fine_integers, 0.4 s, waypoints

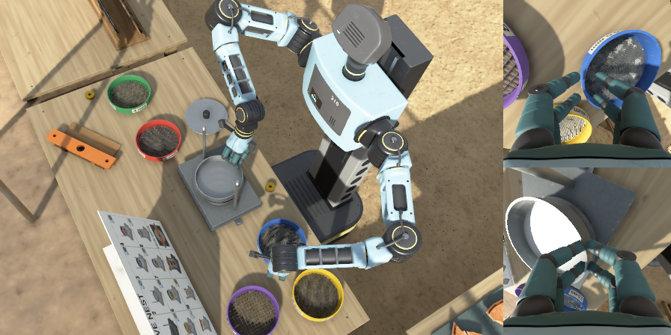R 421 -28 91, 26 11 -96, -88 -38 -28, 0, tips 18 -8 130, 19 5 130, -19 5 130, -19 -8 130. L 453 328 57, -16 -18 -97, -64 -73 25, 19, tips 19 18 131, 19 -17 131, -19 -17 131, -19 17 131. Base. Camera 816 599 1458, -28 -37 -88, -87 48 8
42059,-2827,9075,-24140,15926,-2307,0,1844,-763,12961,1857,518,12979,-1857,530,13024,-1857,-770,13015,45260,32765,5733,27214,-10203,-1287,1898,1857,1789,13075,1857,-1728,13114,-1857,-1729,13114,-1857,1728,13114,0,0,0

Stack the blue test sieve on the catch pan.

42206,-2759,8114,-24117,15916,-2335,0,1884,1519,11494,1857,-2326,11139,-1857,-2507,10992,-1857,2794,10043,45193,32725,3610,27218,-10204,-1275,810,1857,1226,13079,1857,-1058,13119,-1857,-1058,13119,-1857,1058,13119,5,2,2
